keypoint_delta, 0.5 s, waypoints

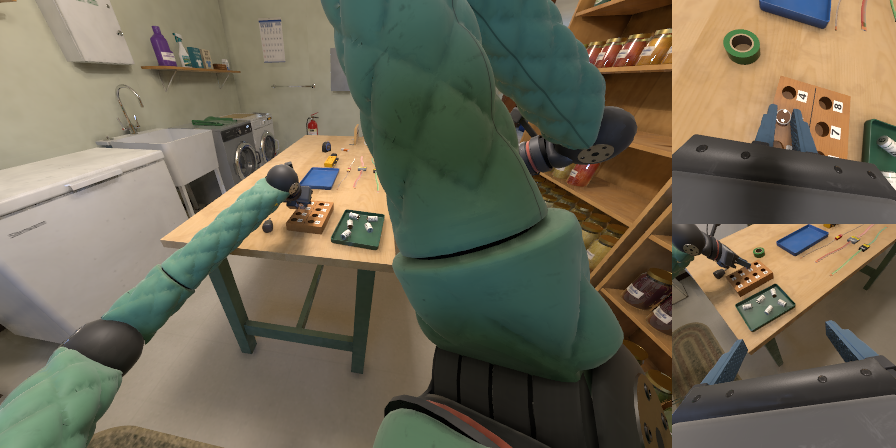R 304 202 508, -55 59 59, 67 -12 74, 110. L -128 380 738, 10 71 70, 99 0 -15, 20. Camera 429, 0 54 84, 100 0 0

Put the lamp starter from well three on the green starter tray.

R500500500500500500500500500 L500480500495500500506500498
